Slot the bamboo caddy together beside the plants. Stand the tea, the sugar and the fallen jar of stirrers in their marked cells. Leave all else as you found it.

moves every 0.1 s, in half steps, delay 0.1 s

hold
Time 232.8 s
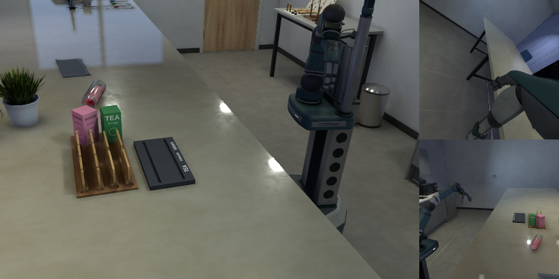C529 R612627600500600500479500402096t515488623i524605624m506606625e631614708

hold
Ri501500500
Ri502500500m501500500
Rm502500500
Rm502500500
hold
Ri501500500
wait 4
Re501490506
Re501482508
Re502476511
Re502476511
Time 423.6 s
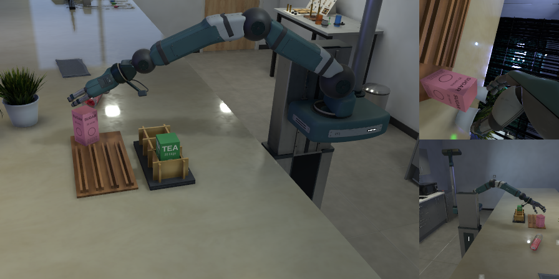C529 R406639559436559549439500421076t515501625i524592625m506592625e538573565

R497558490
R501554496
R501546498
R501530498
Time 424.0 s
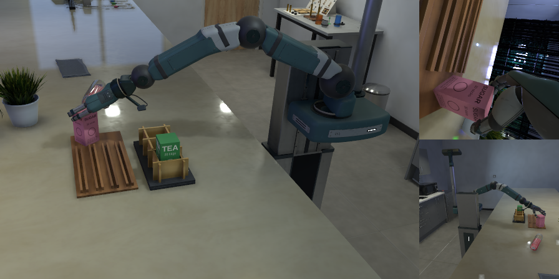C529 R405651558436559549439500421076t515501625i524592625m506592625e535579564

hold
hold
Rt500504500i500495500m500495500
hold
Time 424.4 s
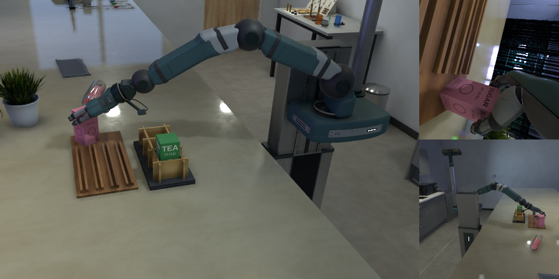C529 R405653557436559549439500421076t515501625i524592625m506592625e534581564

Rt500504500i500495500m500495500
Rt500504500i500495500m500495500
Rt500504500i500495500m500495500
Rt500504500i500495500m500495500
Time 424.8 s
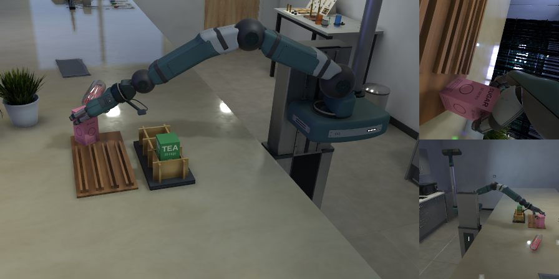C529 R405653557436559549439500421063t515507625i524585625m506585625e534581564

Rt500504500i500495500m500495500
Rt500504500i500495500m500495500
Rt500504500i500495500m500495500
Rt500501500i500499500m500499500
Rt500506500i499499500m500499499
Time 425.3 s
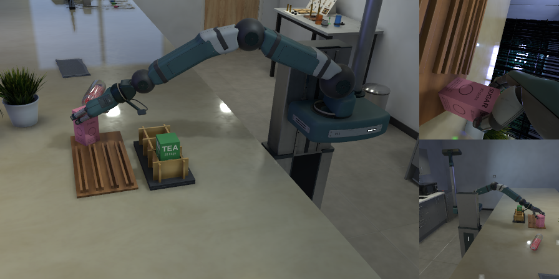C529 R405653557436559549439500421055t515510625i524580625m506580626e534581564

Rt501510499i499497500m500497499
hold
Rt501510499i500494499m500494499
hold
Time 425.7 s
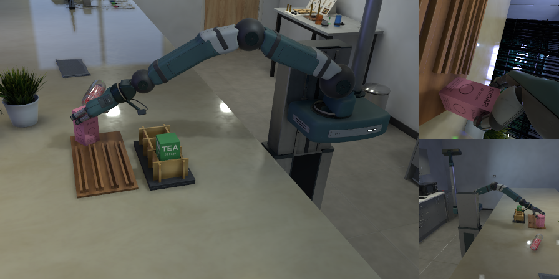C529 R405653557436559549439500421054t515512624i524581626m506580625e534581564

hold
R504476495502498501500
R512452487
R533442462500494500500
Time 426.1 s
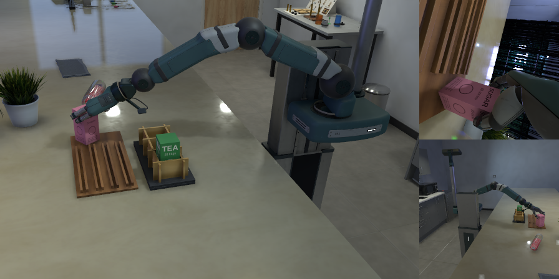C529 R405650557435558549440500420053t516511624i524579625m507579625e534580564

R552448439500490500500
R562460424500488500500
R567472418500486500500
R568478416500486500500
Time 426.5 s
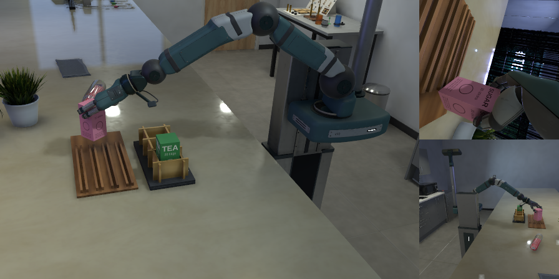C529 R418640541431558543447500415053t516511624i524579625m507579625e544565559

R568478416498486499500
R568478416500486497500
R568478416501484498500t499509499
R568478416500484500500
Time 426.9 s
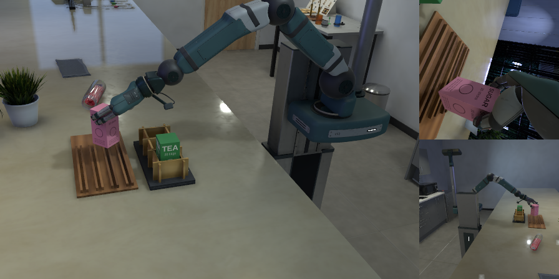C529 R430636526428559536455500411053t516511624i524579625m507579625e551559555

R568478416500484500500
R567480418500484500500
R565480421500484500500
R552484434500488500500
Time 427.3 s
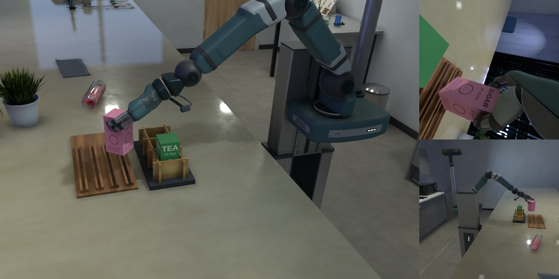C529 R444632508423558528466500406053t515511624i524579625m507579625e560552551

R538488451501490498500
R522494474
hold
R501498498
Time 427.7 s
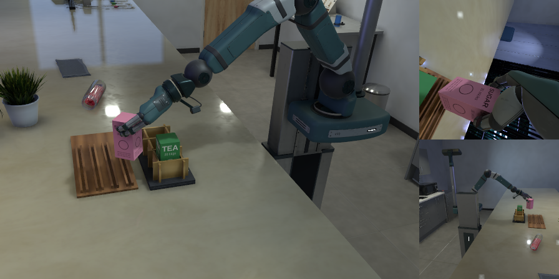C529 R451630500422558523472501404053t515511624i524579625m507579625e565549549

hold
hold
hold
B497500501
B489500504
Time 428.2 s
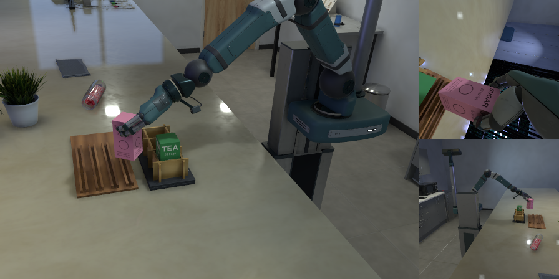C529 R451630499422558523472501404053t515511624i524579625m507579625e565549549

B476500508
B463500512
B452499516
B444499519
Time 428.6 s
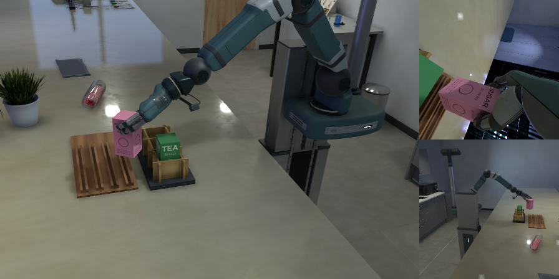C529 R449630507422558522474501403053t515511624i524579625m507579625e561549561

B439499520
R500500500 B435499521
B434498522
B435499521
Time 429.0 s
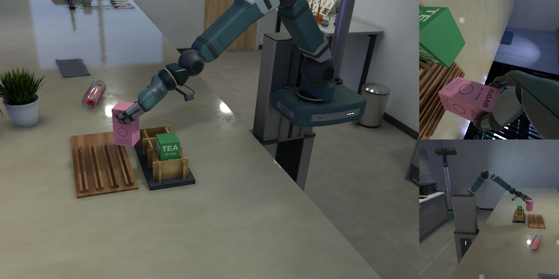C529 R446630520421558517479501402053t515511624i524579625m507579625e556549578

R501498498500500500500 B440499518
R500500500 B447499517
B456499515
B467499510
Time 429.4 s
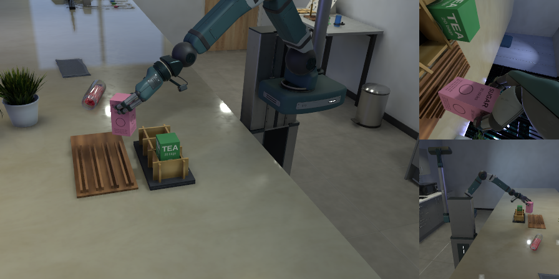C529 R442630535420559512485501401053t515511624i524579625m507579625e548549599

B480500506
B491500501
B492500498
B482500496
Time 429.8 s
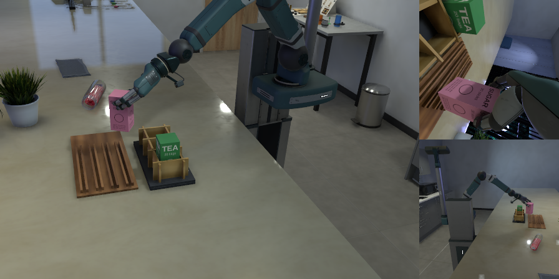C529 R439630541420559511487501401053t515511624i524579625m507579625e544549607

B468500493
B456500490
B446500488
B440500487
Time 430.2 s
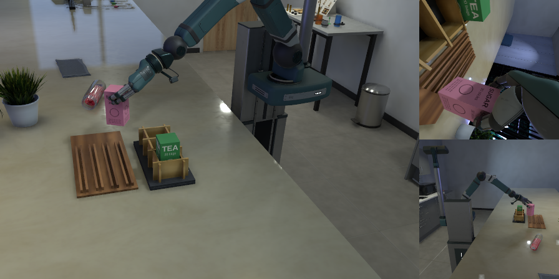C529 R432630553420558512485501401053t515511624i524579625m507579625e538549618

B436501486
B435501485
B436501487
B440500489
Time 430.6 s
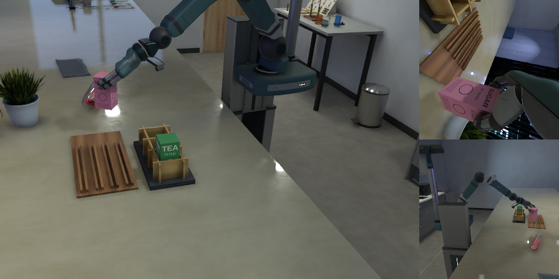C529 R417630583420559516481501402053t515511624i524579625m507579625e525549643

B448500490
B458500491
B469500492
R502498497 B482500495
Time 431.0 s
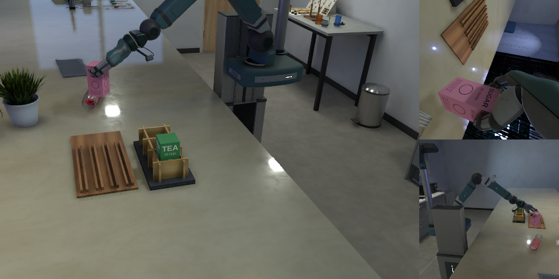C529 R405630608421559518479501402053t515511624i524579625m507579625e515549665

hold
hold
hold
hold
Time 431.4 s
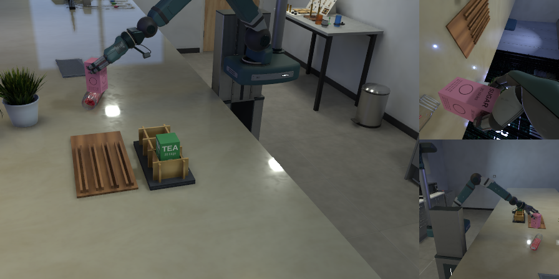C529 R402630614421559519478501403053t515511624i524579625m507579625e513549670

hold
hold
R501500498
hold
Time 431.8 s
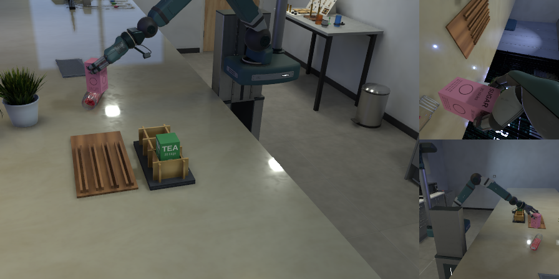C529 R403630613421559519478501403053t515511624i524579625m507579625e513549669

hold
R516496485500496500500
R537494465500492500500
R556492447500488500500
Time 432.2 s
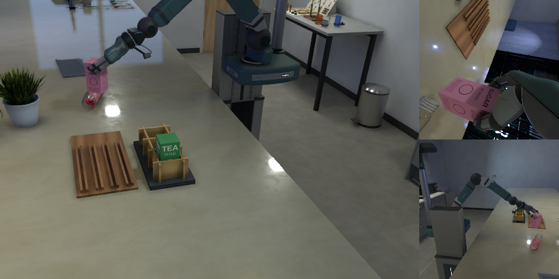C529 R404630612421559518479501402053t515511624i524579625m507579625e514549669

R566492436500486500500
R570492430500484500500
R574490428500482500500
R576490426500482500500
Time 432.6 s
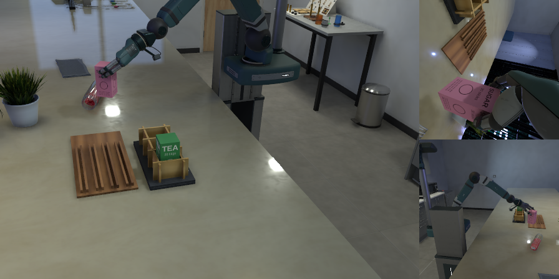C529 R416628599419558510489501401053t515511624i524579625m507579625e519546667

R576490426500482500500
R576492426500482500500
R576492426500482500500
R576490426498482499500
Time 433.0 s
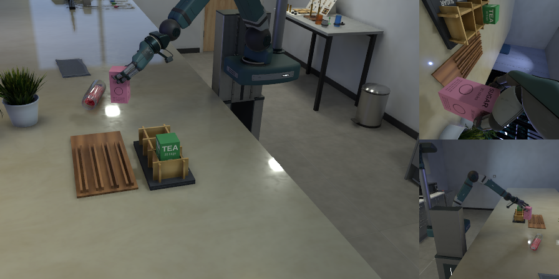C529 R433626582419558498503501400053t515511624i524579625m507579625e526544663

R576490426498482499500
R576490426500482500500
R576492426500482500500
R576494426500482500500
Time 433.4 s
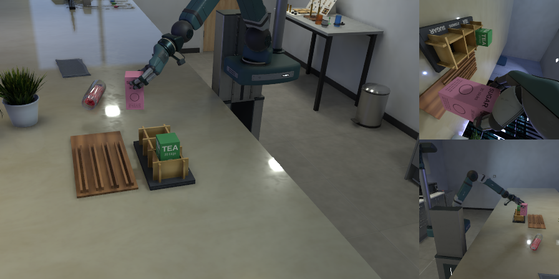C529 R447625569419558489514501401053t515511624i524579625m507579625e530544661

R574500428498482499500
R569516432498484499500
R562534439500486500500
R544544460500490500500
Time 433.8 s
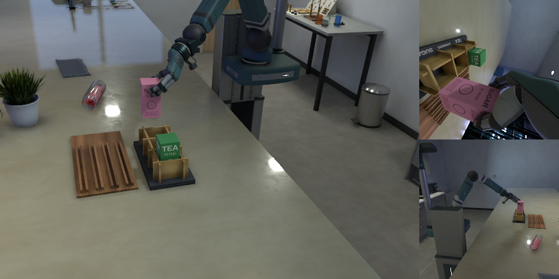C529 R463626552422558478527500404053t515511624i524579625m507579625e533547654

R522542479
R509526494
hold
R503500500
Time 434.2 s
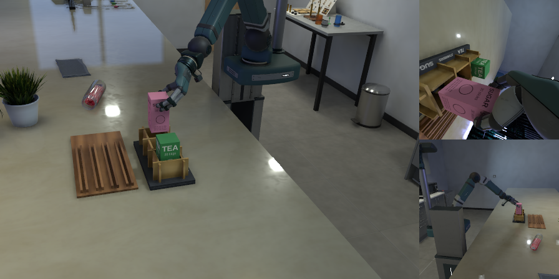C529 R467633548423558475531500405053t515511624i524579625m507579625e532549650

hold
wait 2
R500498500
hold
hold
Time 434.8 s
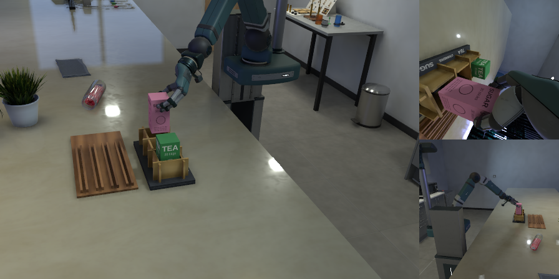C529 R467633548423558475531500405053t515511624i524579625m507579625e532549650

hold
R494506498503500500500
R489512495504500498500
R491518496
R497520500
R502524501500500500500
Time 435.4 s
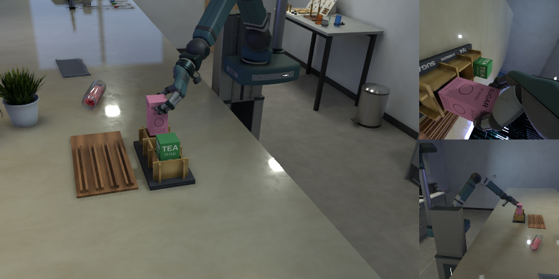C529 R466637547423560477530502405053t515511624i524579625m507579625e531551648

R502532501
R500542500
R497548500
R499542502
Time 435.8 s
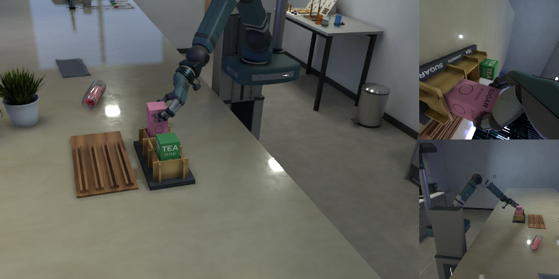C529 R466643547423560477530502405053t515511624i524579625m507579625e530553646

R500534503
R502522501
R500514500
R500506500
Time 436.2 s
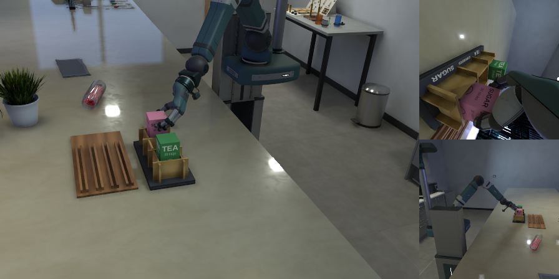C529 R466650547423559477530502405053t515511624i524579625m507579625e528556643

hold
hold
hold
Rt500513499i500494500m499494499
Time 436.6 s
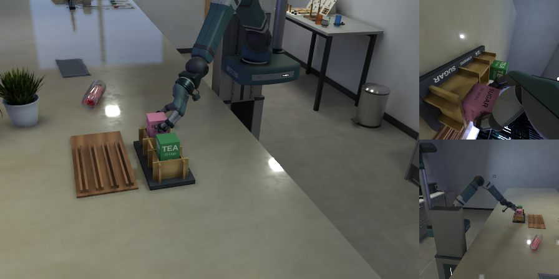C529 R466651547423559477530502405053t515511624i524579625m506579625e528557643

R500498500t500514499m499493499
Rt500505500i500498500m500498500
Rt500498500i500501500m501501500
Rt500496500i500503500m500503500
Rt500495500i500505500m500505500
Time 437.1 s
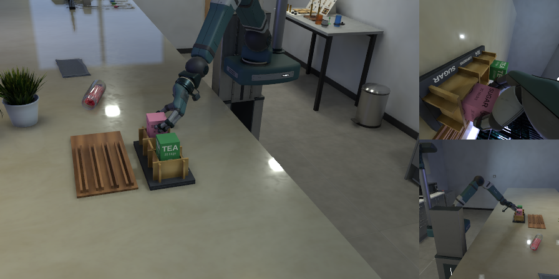C529 R466651547423559477530502405055t515510624i524580625m506580625e528557643

Rt500494500i499508500m500508500
hold
Rt500499500
R500496500i500501500
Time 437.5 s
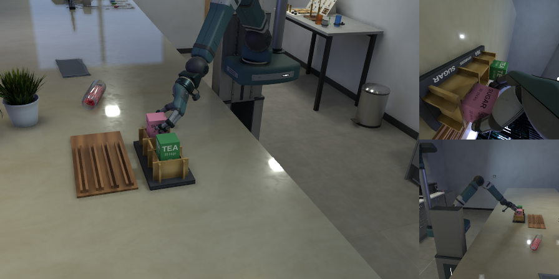C529 R466651547423559477530502405068t515504624i524587625m507587625e528557643

R500476500
R500454500t500501500
R500444500
R500450500
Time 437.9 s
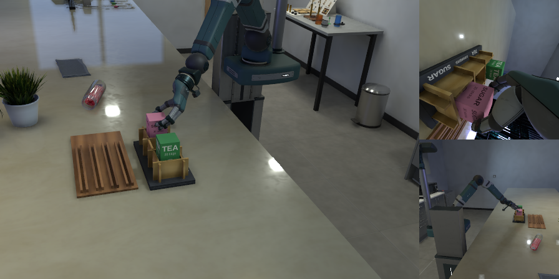C529 R466646547423559477530502405069t515505624i524588625m507588625e529555645

R500470500
hold
hold
hold
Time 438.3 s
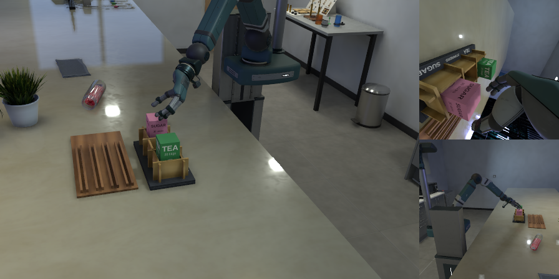C529 R466639547423559477530502405068t515505624i524588625m507588625e530552648

hold
R495476506500502497500t500495500i500506500m500506500
R488454513499506494500t500492500i500508500m500508500
R473452530497514488500
R458466544494522481500t500496500
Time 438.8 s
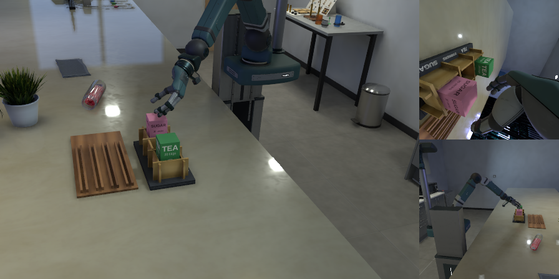C529 R464634549424561479527500404080t515500624i524594625m507594625e531549651

R451486551492526477500
R448500551493528475500
R449508554492528477500
R449512554492528477500
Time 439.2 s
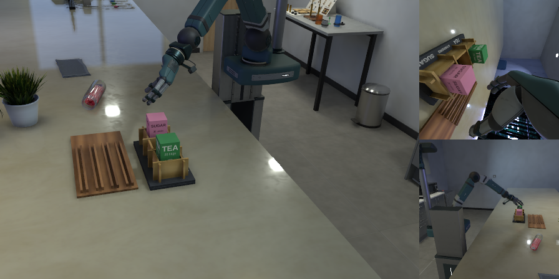C529 R456631558431571488511493401084t515497624i524596625m507596625e530547655

R449514554491528479500
R449512554491528479500
R449512554491530479500
R449512554491530479500
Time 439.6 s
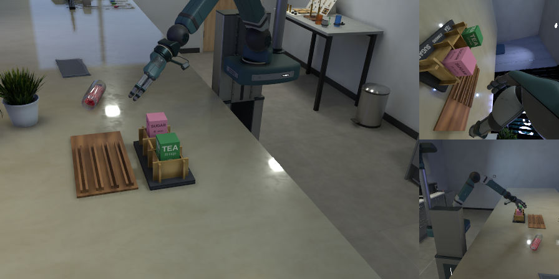C529 R446634570442581496488487402084t515497624i524596625m507596625e526547658

R449514554491528481500
R449512554491530481500
R449512554490530480500
R450512555488530482500
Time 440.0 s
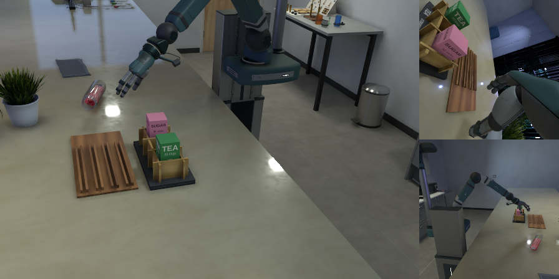C529 R436637581454589501465483408084t515497624i524596625m507596625e521548661

R450514555488530482500
R451514554488530482500
R450512552489530485500
R450512555489530485500
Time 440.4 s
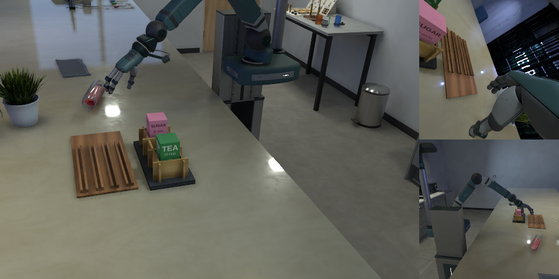C529 R426640592468595502443482420084t515497624i524596625m507596625e517550663

R450514555487530483500
R450514555487532483500
R452514556487532483500
R452512556488530486500
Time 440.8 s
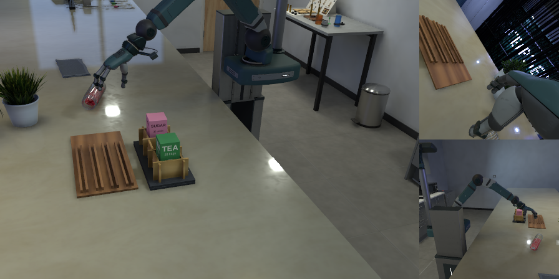C529 R417643603480598499425484436084t515497624i524596625m507596625e511552666

R452512556488530486500
R452514556488532486500
R452514556487532488500
R452514556487532488500
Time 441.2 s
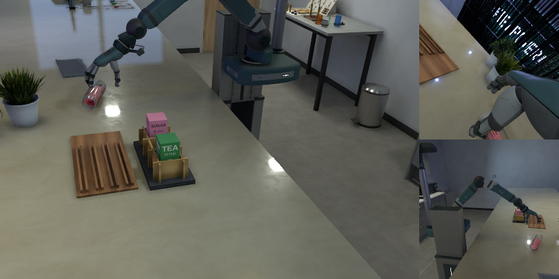C529 R407646614490599494411488456084t515497624i524596625m507596625e505555669

R452514556487532488500
R452516556487532488500
R453514555487530488500
R456514554488530489500
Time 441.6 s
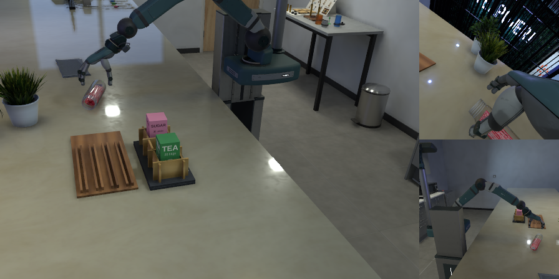C529 R396650627498599484402495482084t515497624i524596625m507596625e498561673

R464510546490524490500
R474508533492518494500
R484504518
hold
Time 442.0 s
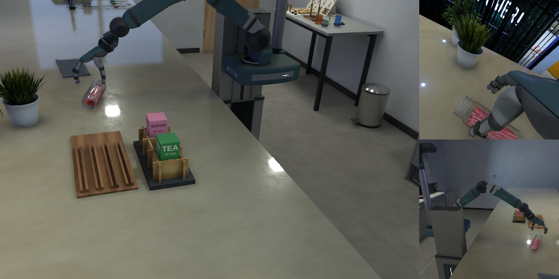C529 R390652634500597477400500498084t515497624i524596625m507596625e494564675

R500498503500500500500
hold
R500502500
R500516500
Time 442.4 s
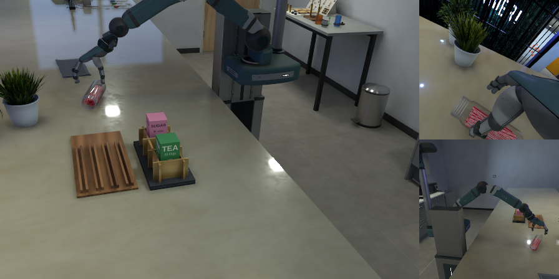C529 R389652635500597477400500499084t515497624i524596625m507596625e494564675

R500534500
R502544501
R502548501
R502548501502498501500
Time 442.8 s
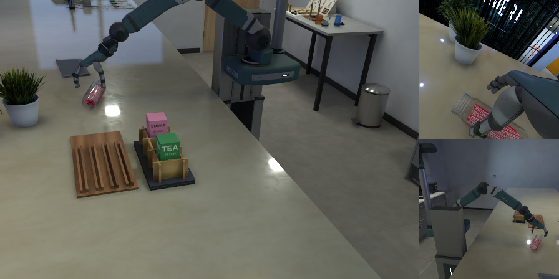C529 R389658635500597477400500499084t515497624i524596625m507596625e492566674

R502548501
R500544500
R500538500t500506500i500495500m500495500
R500522500
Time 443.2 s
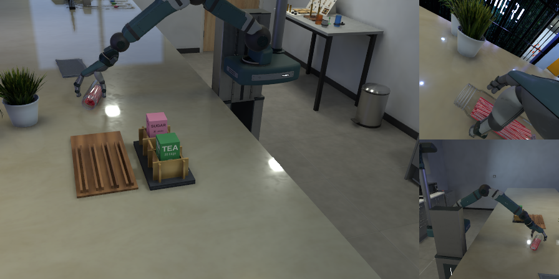C529 R389669635500598478400500498084t515497624i524596625m507596625e489571673

Ri500495500m500495500
Rt500505500i500495500m500495500
Rt500505500i500495500m500495500
R500500500t500505500i500495500m500495500
